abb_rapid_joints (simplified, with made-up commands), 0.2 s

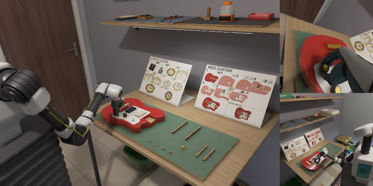R joints 24 3 96 23 -83 -27, 557 -176 850, 3 1 -100, 85 52 3, 9, tips 9 31 123, 27 58 125, 9 53 122, -10 43 56, -22 42 51. Torso joints 348. Base. Camera -417 -850 1504, 81 42 -41, 42 -90 -8
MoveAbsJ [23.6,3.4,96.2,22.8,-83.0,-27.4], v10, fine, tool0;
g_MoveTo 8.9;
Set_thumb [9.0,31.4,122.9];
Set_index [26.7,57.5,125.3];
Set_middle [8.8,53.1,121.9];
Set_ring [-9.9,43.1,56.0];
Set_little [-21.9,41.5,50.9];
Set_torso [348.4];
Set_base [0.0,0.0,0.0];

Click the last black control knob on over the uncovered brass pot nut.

MoveAbsJ [22.8,3.0,95.4,22.8,-82.5,-27.8], v60, fine, tool0;
g_MoveTo 0.4;
Set_thumb [19.3,67.1,107.1];
Set_index [20.7,40.5,117.2];
Set_middle [4.8,43.0,116.9];
Set_ring [-10.1,43.0,55.8];
Set_little [-21.1,40.8,51.6];
Set_base [0.0,0.1,0.0];
